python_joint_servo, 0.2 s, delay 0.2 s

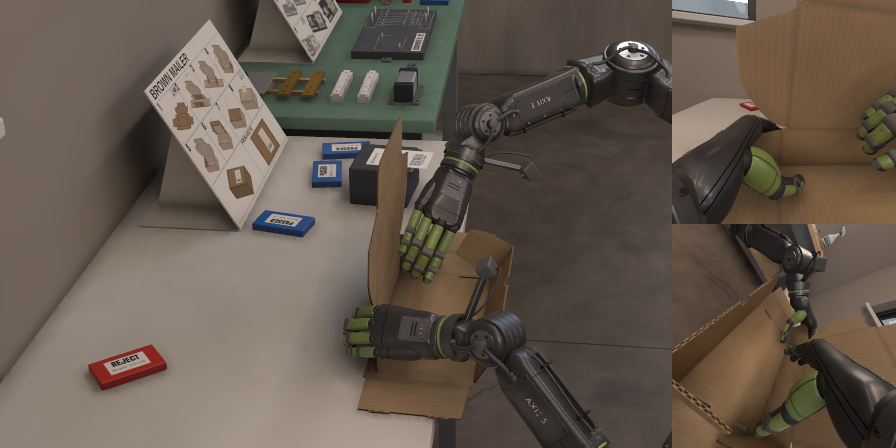R joints 106 25 -107 80 -53 42 113, 564 2 872, 40 10 -91, -19 98 3, 96, tips 21 -15 122, 24 109 123, 4 106 125, -13 106 122, -28 103 103. L joints 22 24 -14 113 17 -54 59, 586 164 825, 54 -55 -64, -84 -40 -37, 57, tips 21 -12 124, 21 -84 126, 4 -84 125, -12 -85 121, -28 -87 109. Torso joints 252. Base. Camera 91 1480 1724, 35 -82 -45, -93 -37 -4
right.servo_j([1.843, 0.437, -1.864, 1.400, -0.917, 0.737, 1.967])
right.gripper.move(0.096)
right.move_thumb(0.021, -0.015, 0.122)
right.move_index(0.024, 0.109, 0.123)
right.move_middle(0.004, 0.106, 0.125)
right.move_ring(-0.013, 0.106, 0.122)
right.move_little(-0.028, 0.103, 0.103)
left.servo_j([0.378, 0.411, -0.248, 1.971, 0.290, -0.939, 1.036])
left.gripper.move(0.057)
left.move_thumb(0.021, -0.012, 0.124)
left.move_index(0.021, -0.084, 0.126)
left.move_middle(0.004, -0.084, 0.125)
left.move_ring(-0.012, -0.085, 0.121)
left.move_little(-0.028, -0.087, 0.109)
torso.move(0.252)
base.move(0.000, 0.000, 0.000)

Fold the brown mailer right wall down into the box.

right.servo_j([1.892, 0.656, -1.819, 1.527, -0.847, 0.774, 2.002])
right.move_thumb(0.016, -0.013, 0.123)
right.move_index(0.022, 0.107, 0.123)
right.move_ring(-0.013, 0.107, 0.122)
right.move_little(-0.028, 0.104, 0.103)
left.servo_j([0.378, 0.398, -0.257, 1.940, 0.294, -0.957, 1.041])
left.gripper.move(0.067)
left.move_thumb(0.000, -0.002, 0.122)
left.move_ring(-0.012, -0.086, 0.122)
left.move_little(-0.028, -0.088, 0.109)
